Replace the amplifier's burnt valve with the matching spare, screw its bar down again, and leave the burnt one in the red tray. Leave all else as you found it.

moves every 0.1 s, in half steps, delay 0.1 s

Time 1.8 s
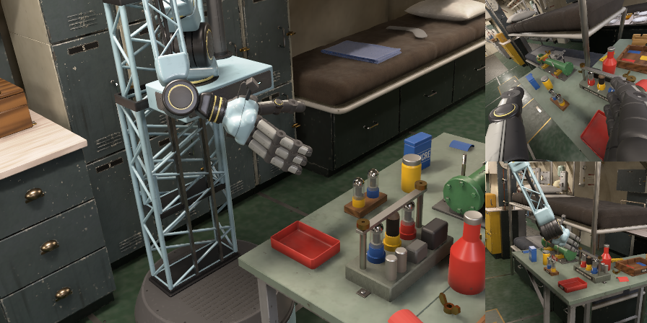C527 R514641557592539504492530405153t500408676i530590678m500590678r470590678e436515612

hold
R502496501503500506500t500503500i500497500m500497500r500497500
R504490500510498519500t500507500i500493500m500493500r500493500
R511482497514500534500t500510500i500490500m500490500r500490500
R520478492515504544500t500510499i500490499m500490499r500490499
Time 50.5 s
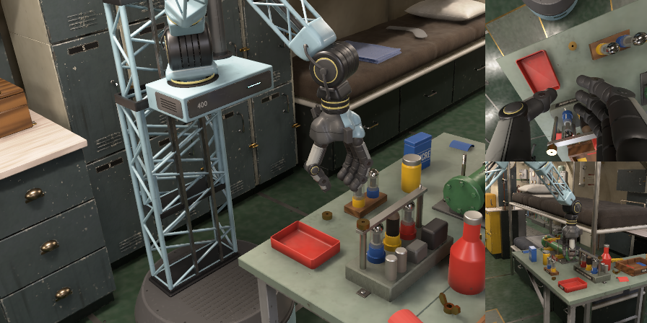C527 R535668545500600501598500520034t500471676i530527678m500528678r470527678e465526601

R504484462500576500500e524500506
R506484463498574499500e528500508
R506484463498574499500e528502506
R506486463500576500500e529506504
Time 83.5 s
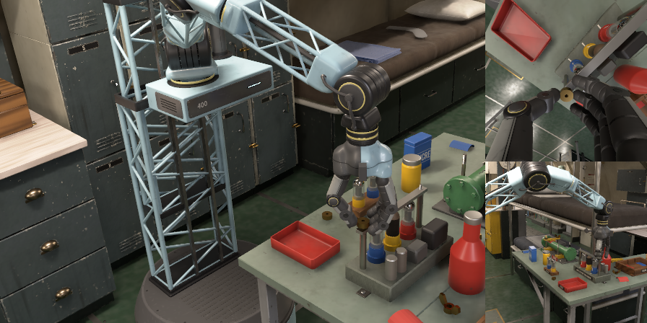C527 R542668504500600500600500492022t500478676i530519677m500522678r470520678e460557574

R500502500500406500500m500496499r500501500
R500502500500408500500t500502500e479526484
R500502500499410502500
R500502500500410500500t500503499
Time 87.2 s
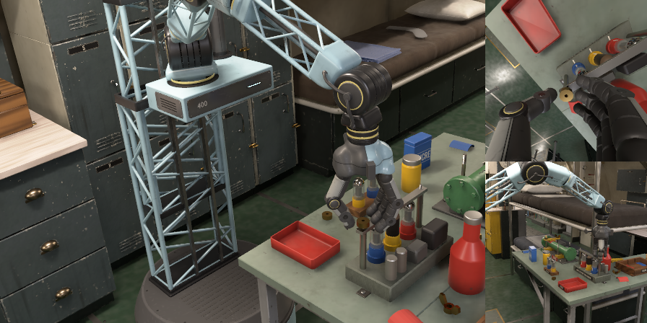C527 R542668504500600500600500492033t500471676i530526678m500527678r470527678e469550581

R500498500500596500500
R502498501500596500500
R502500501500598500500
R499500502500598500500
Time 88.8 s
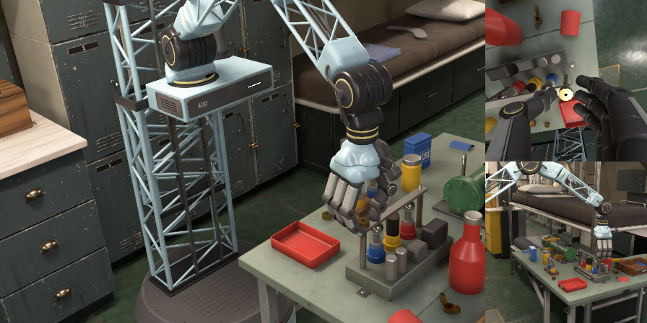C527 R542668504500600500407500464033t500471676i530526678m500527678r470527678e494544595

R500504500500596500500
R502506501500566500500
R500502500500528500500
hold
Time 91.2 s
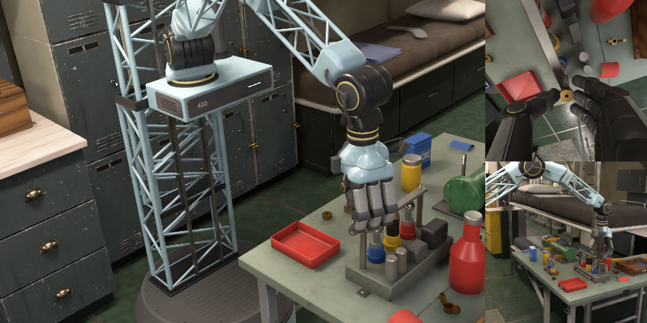C527 R542669504500600500547500412022t500477675i530518677m500522678r470519677e477547585

R500500500500400500500
R500500500500400500500
R502500501500402500500
R501500503502404501500e467520478
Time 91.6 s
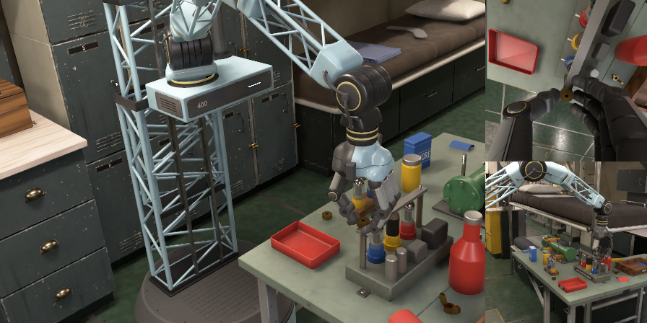C527 R542669504500600499593500463022t500478675i530518677m500522678r470519677e471549581

R500500500502404501500
R502500501500404500500
R501500503500404500500
R501500503500406500500
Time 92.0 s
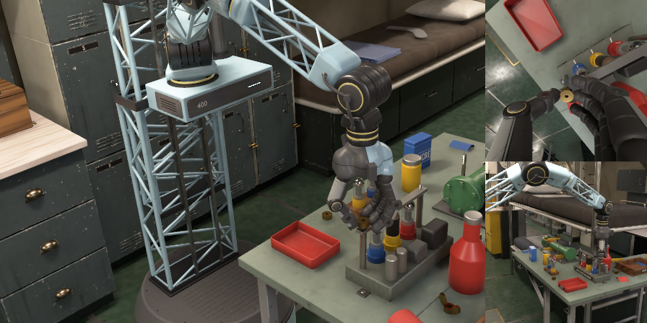C527 R542669504500600500595500530022t500477675i530518677m500522678r470519677e464553577

R499502502500406500500
R499502502500404500500e472524481
R499500502500404500500
R500500500500404500500
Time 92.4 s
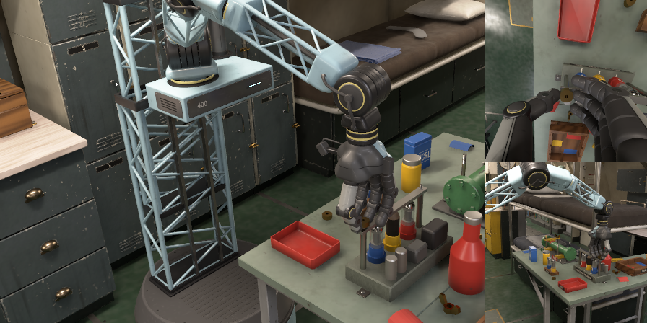C527 R542668504500600500562500578021t500477675i530518677m500522678r470519677e461556575

R501500503500406500500
R499498502500406500500e476524485
R499496502500408500500
R499494502500408500500
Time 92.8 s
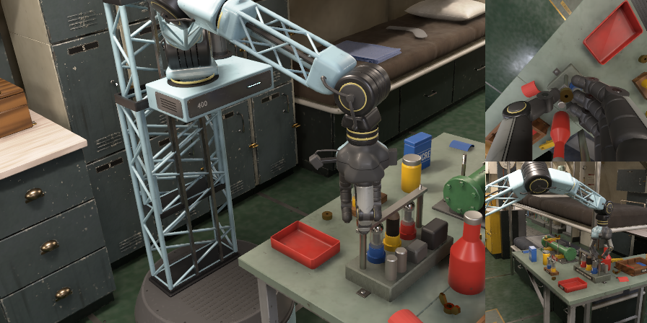C527 R542668504500600500491500600021t500477675i530518677m500522678r470519677e455562571

R499492502499408502500
R499492502500412500500m500494498e481522488
R500488500500442500500e484514492
R498484499500476500500
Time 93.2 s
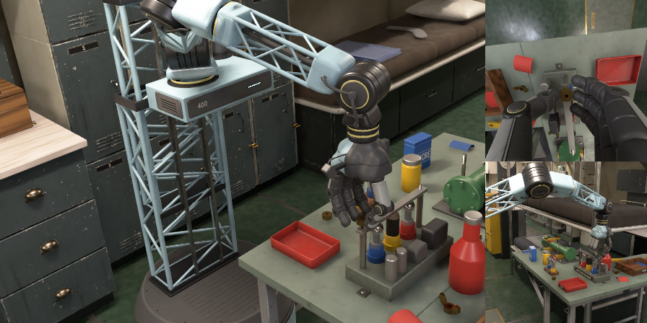C527 R542667504500600500434500575021t500477675i530518677m500522678r470519677e451566569

Rt500505499
hold
R500500500
hold
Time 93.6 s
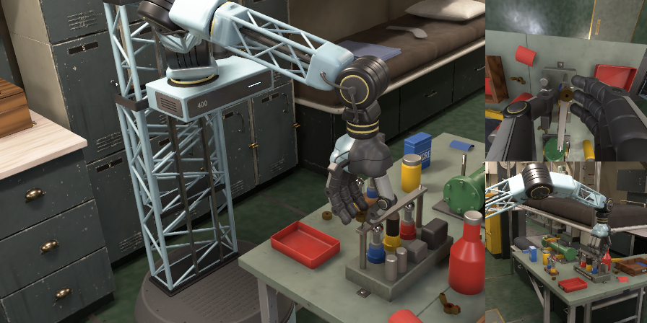C527 R542665504500600500431500572021t500478675i530518677m500522678r470519677e451565569

Rt500504499m500495498
Rt500503499
R500494500i500501500
R499482502t500502499m500494498
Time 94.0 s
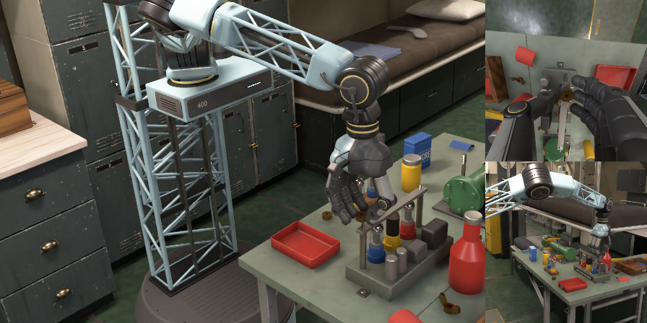C527 R542665504500600500431500572022t500478675i530518677m500522678r470519677e451565569

R502476510500508500500
R501480528500522500500t500503499
R505492550500538500500t500505499i500499500m500494498
R507504572500556500500m500493498r500499500
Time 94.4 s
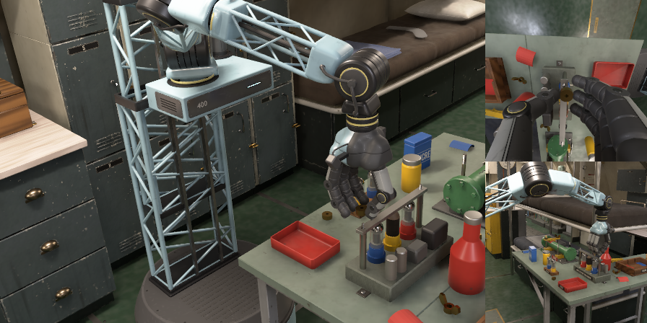C527 R542661508500600500439500579022t500477676i530518677m500522678r470519677e450559572

R511520585500568500500
R510538591500574500500m500494498e529434544
R509552591502574501500t500504499m500495499r500500501
R510566584502570501500t500502499i500501500r500501501
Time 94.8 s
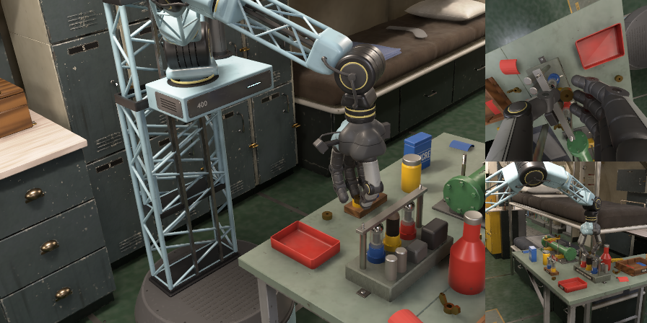C527 R544667525500600499482501598021t500478676i530518677m500522678r470519677e455547580

R508582574501562498500
R506594562501550498500t500501500m500496499r500501500
R504598548500538500500i500501501
R504602531502526501500t500501500r500501500
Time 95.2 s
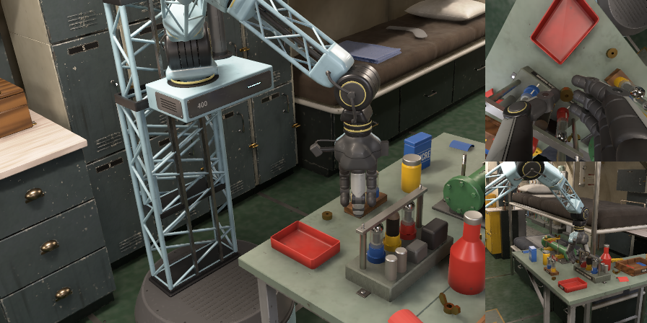C527 R546684540500600500523500597022t500477676i530518677m500522678r470520678e463547582

R503594520500516500500m500497499r500501500
R500574509500508500500
R500548504r500501500
R500534500
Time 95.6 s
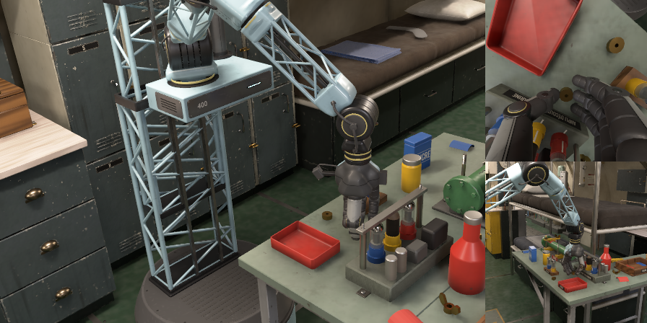C527 R546702543499600500533500594023t500477676i530519678m500522678r470521678e469554578

R500522500
hold
hold
Rm500499500
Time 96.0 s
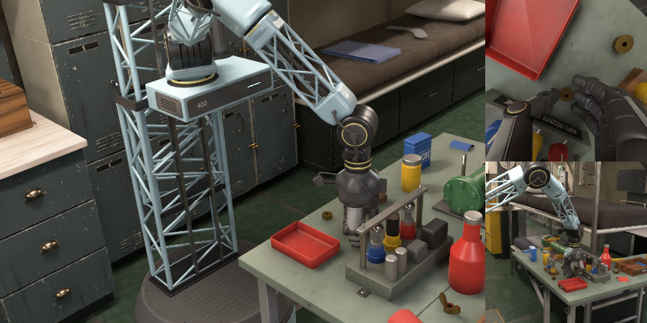C527 R546705543500600500533500594022t500477676i530519678m500522678r470521678e470555578

R500506500501498498500t500501500m500500501
Rt500499500i500501500m500501500
R500504500500500500500r500501500
R500488500t500498500i500502500m500502500r500502500
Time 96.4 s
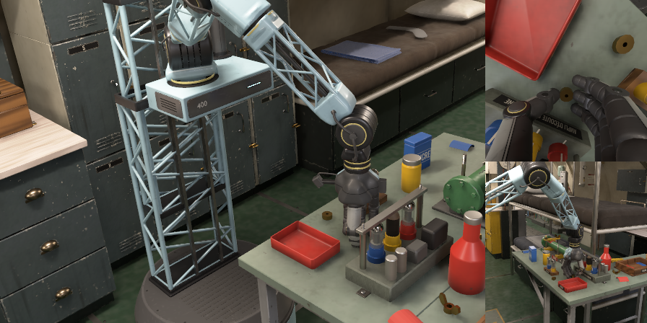C527 R546705543500600500533500594023t500477676i530519678m500523678r470521678e470555578

R500466500t500497500i500503500m500502500r500502500e484484505
R501434498500504500500t500496500i500504500m500504500r500504500
R501412498500510500500i500505500m500502500r500503500
R507396495501522498500
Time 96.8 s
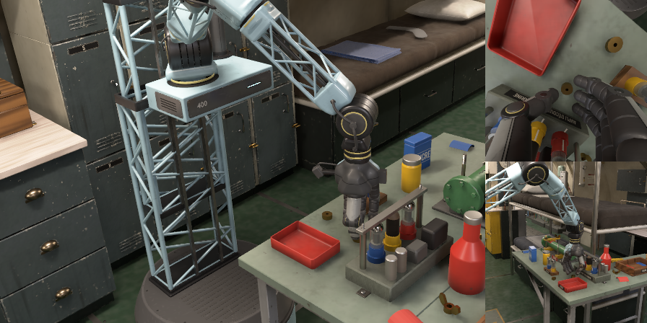C527 R546693543500600499536501593030t500473676i530524678m500526678r470525678e467548581

R510392489503536499500
R515398481502552501500
R520412479502564501500
R523430478500572500500
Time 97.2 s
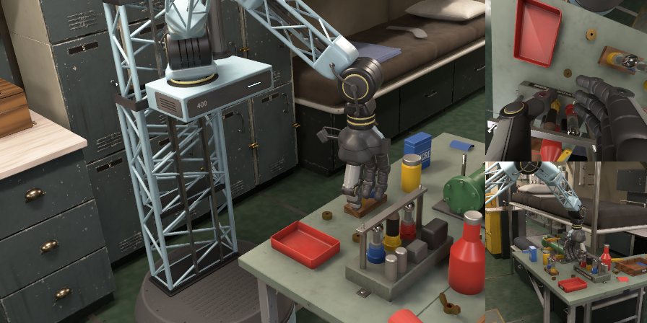C527 R549675540500600500560500580031t500472676i530526678m500526678r470525678e466540587

R522446475500574500500
R522460475500574500500
R525470475500574500500e531498514
R522478475500574500500
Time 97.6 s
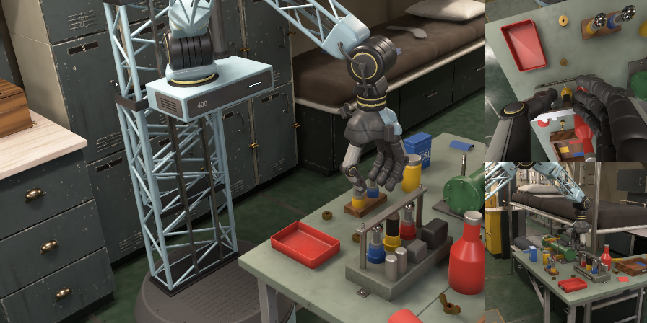C527 R554664535500600500595500532031t500472676i530526678m500526678r470525678e473535594

R522484475500574500500
R524490476500574500500
R523496478500574500500
R520502475500576500500
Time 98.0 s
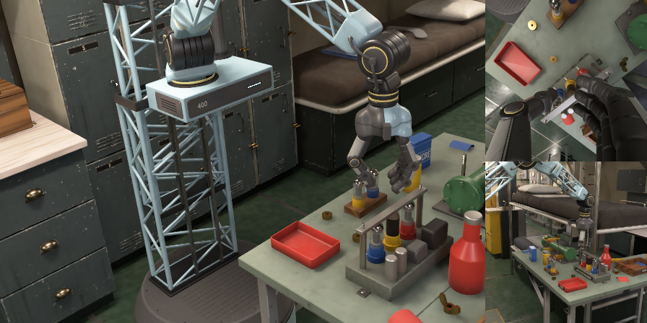C527 R558661530500600500598500480031t500472676i530526678m500526678r470525678e481536596

R520504475500574500500
R521510477500570500500
R519514481500562500500
R513520484498546499500
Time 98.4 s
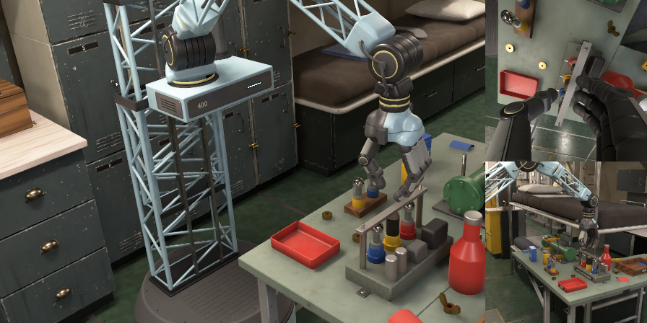C527 R563663525500600501576501435031t500472676i530526678m500526678r470525678e489540596

R507522490498528499500
R504514497
hold
R500500500500500500500
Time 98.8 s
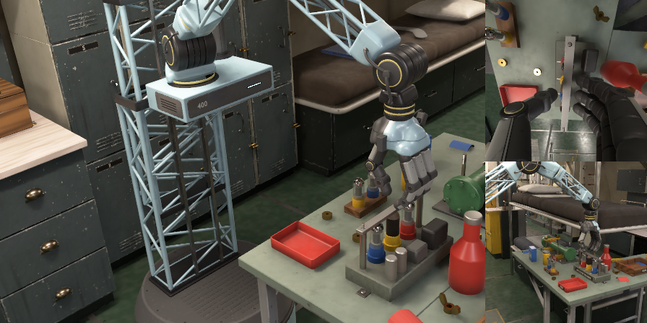C527 R564666524500600500567500426031t500472676i530526678m500526678r470525678e491542596

hold
hold
R501518498
R502532496500502500500
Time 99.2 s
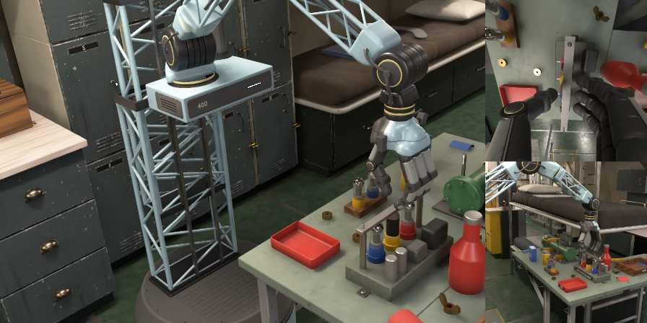C527 R564667524500600500567500426031t500472676i530526678m500526678r470525678e491542595

R502538496
R500530500e499512488
hold
R498506499
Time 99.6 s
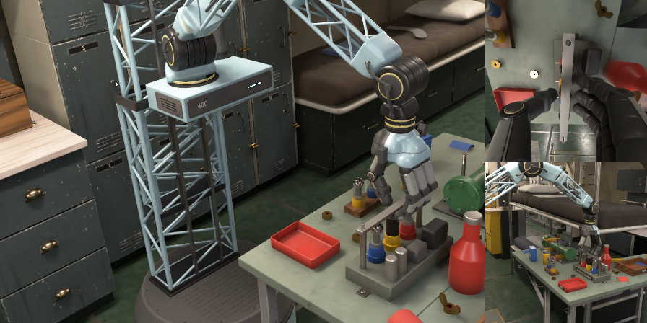C527 R564673524500600500566500425031t500472676i530526678m500526678r470525678e492545593

hold
R500500500
Rt500502500i500498500m500498500r500499500
Rt500505500i500495500m500495500r500496500
Rt500505500i500495500m500495500
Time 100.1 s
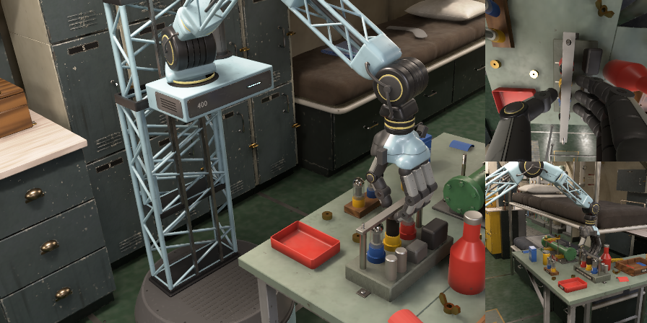C527 R564673523500600500567500425029t500473676i530525678m500525678r470525678e492545593

Rt500505500i500495500m500495500r500496500
Rt500505500i500495500m500495500r500496500
Rr500496500
Ri500499500m500499500r500499500
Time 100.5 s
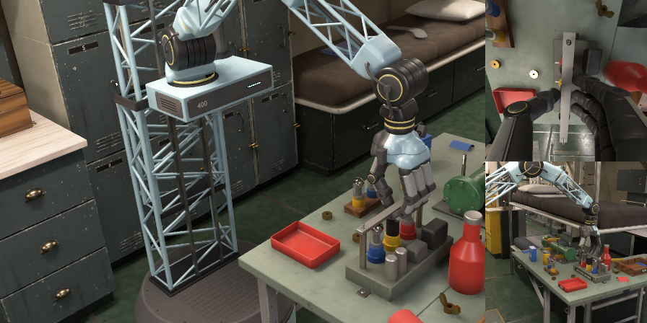C527 R564673523500600500567500425017t500479676i530519678m500519678r470520678e492545593

Rt500506497i500497498m500497498r500498499
R500498500t500511496i500494498m500494498r500496499
R500488500t500511495m500494498r500495498
R500476500t500511496i500494498m500494498
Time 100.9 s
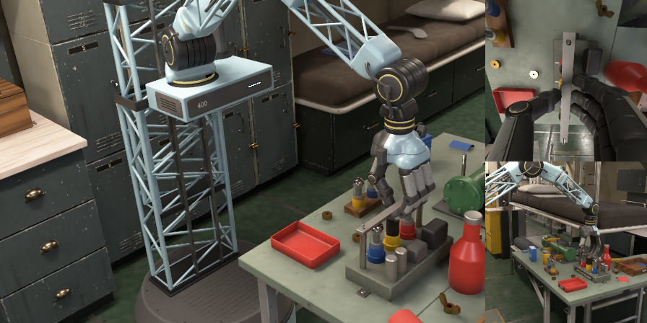C527 R564673523500600500567500425014t500481675i530518678m500518678r470518678e492545593

R500468500t500512496i500493498m500493498r500494498
R500466500
R500466500
R499468502t500511496
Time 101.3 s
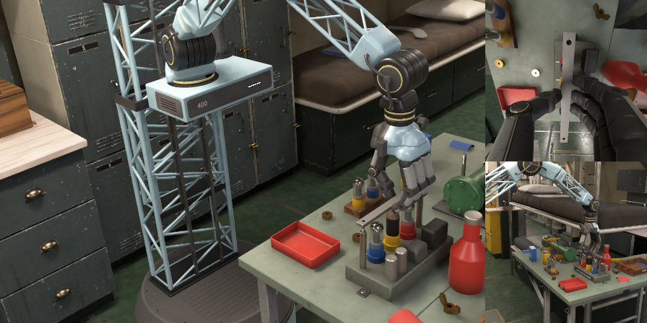C527 R564667523500600500567500425013t500481675i530517678m500518678r470518677e491542595

R494474506500510500500
R490480515500522500500t500509496i500494498m500494498r500495498
R482486526500538500500i500495498r500496499
R474492536500552500500t500509497
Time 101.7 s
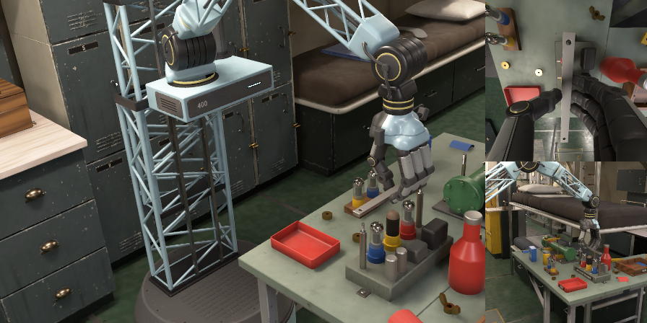C527 R563663525500600500561500421013t500481675i530517678m500518678r470518677e490539597

R470500540500560500500
R471506541502562501500r500495498
R470510540502562501500
R470514540500562500500
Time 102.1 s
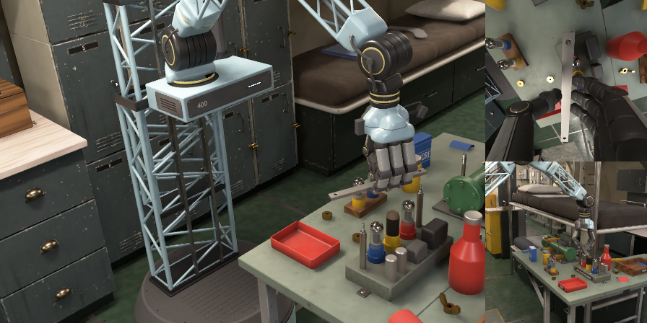C527 R557663533500600500520500402014t500481675i530517678m500518678r470518678e491530607

R469518542500562500500
R470522543500562500500
R470528540502562501500
R470532540502562501500
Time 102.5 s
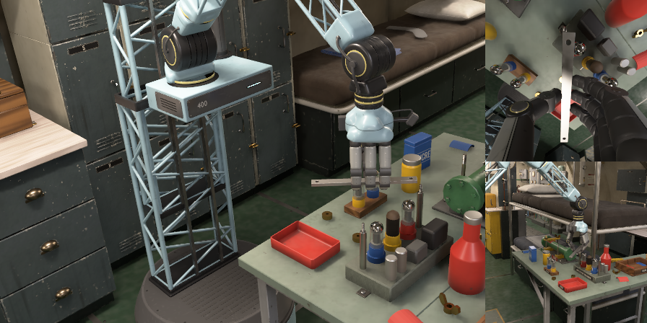C527 R550667542500600500476500403014t500481676i530517678m500518678r470518677e492526613

R469538542500562500500e511492522
R469548542500564500500t500508497m500495498r500496499
R469560542500564500500
R470574539502560501500
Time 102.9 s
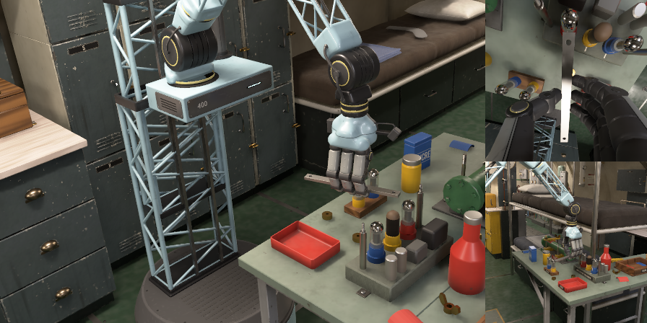C527 R544676550500600500436500423014t500481676i530517678m500518678r470518678e496525617

R475592534502550501500
R480600525500540500500
R487590516499526502500
R494570508499512502500
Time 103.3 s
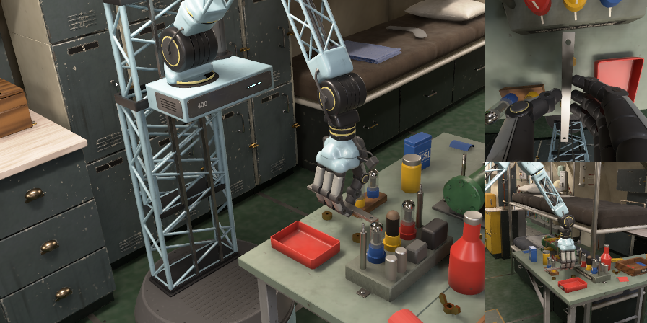C527 R539694557500600500414500449014t500481676i530517678m500518678r470518678e504532614

R498548504
R499532502
R500514500
hold
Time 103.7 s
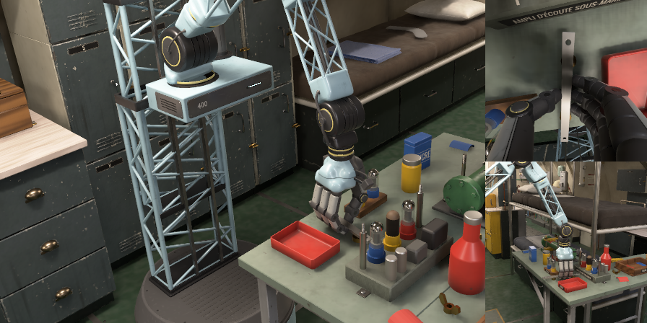C527 R539703557500600500412500452013t500481675i530517677m500517678r470518678e506537611

hold
Rt500510496m500494498r500495498
hold
Rt500507497i500496499m500496499r500496499
Rt500502500i500499500m500499500r500499500
Rt500499500i500501500m500501500r500501500
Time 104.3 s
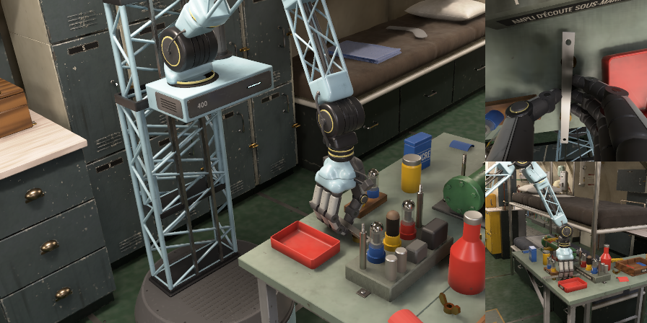C527 R539703557500600500412499452014t500481675i530517678m500518678r470518678e506537611

hold
R499500502t500499500i500501500m500501500r500501500
R500482500t500499500i500501500m500501500r500501500
R501462498499502497500t500497500i500503500m500503500r500503500
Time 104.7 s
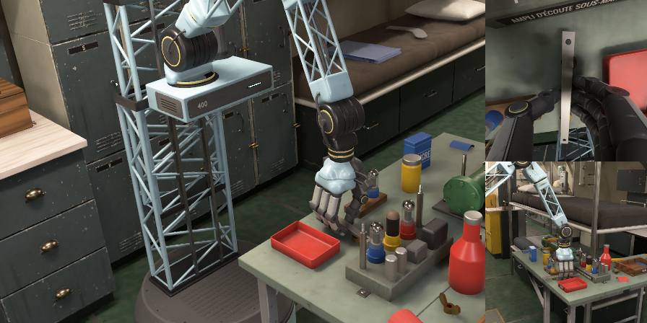C527 R538703557499600500413499452017t500479676i530519678m500519678r470520678e506536612

R506438492495508497500t500492500i500507500m500506500r500507500
R512424481489518494500t500490500i500510500m500509500r500510500
R525416466480530491500r500507500
R531420453472540490500m500505500e513462570
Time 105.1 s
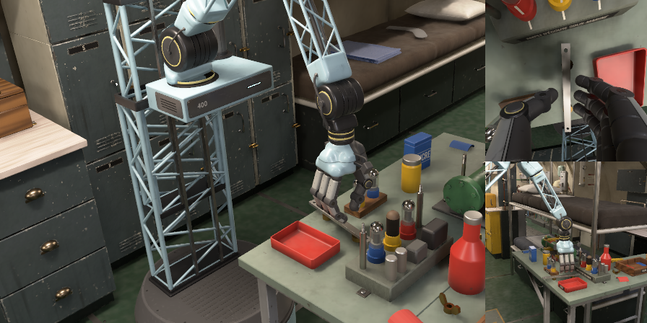C527 R541689553503600492407500462034t500470676i530528678m500527678r470529678e504528621

R533436454470540493500e528476567
R530454461472536497500e537490558
R527466462474534498500e548502555
R526470464476532499500e560512561
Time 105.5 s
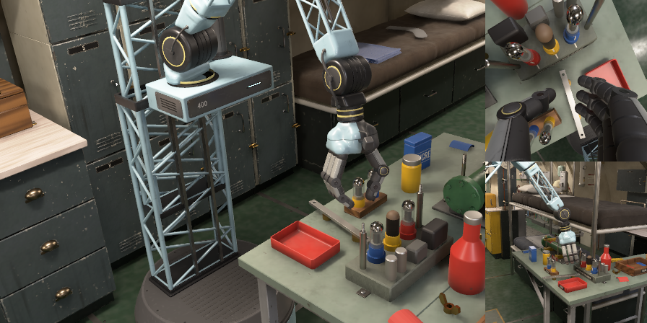C527 R547678544502596472401499488038t500468676i530529678m500530678r470530678e510525632

R527474467477530501500e574524566
R526478468476530503500e583536569
R525480466476530503500
R526482464475530505500
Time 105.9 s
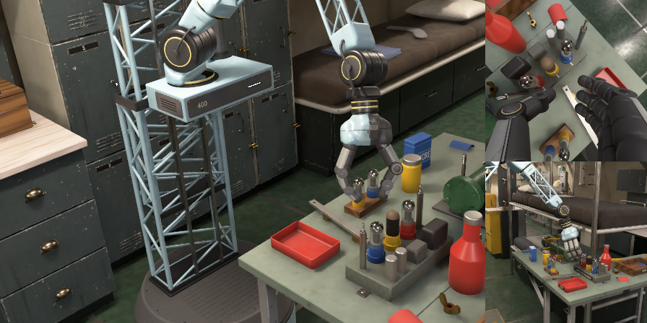C527 R552672537495590458401499510038t500468676i530529678m500530678r470530678e524530645

R529484463475532509500
R532486460474534511500
R533490459474534511500
R530500460476534512500
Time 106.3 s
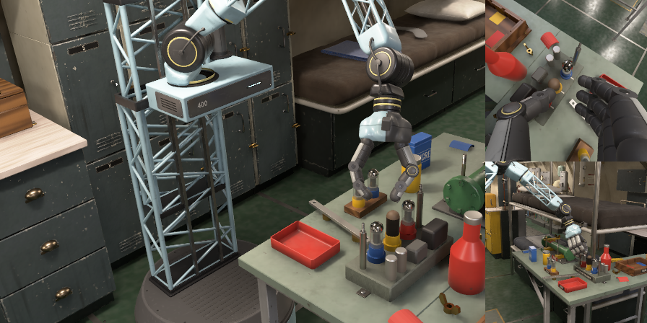C527 R557669530481583448405497530038t500468676i530529678m500530678r470530678e539542654

R528510465477532513500
R520524475484522509500e561606521
R509530487490510506500e542580515
R500522496e523546512
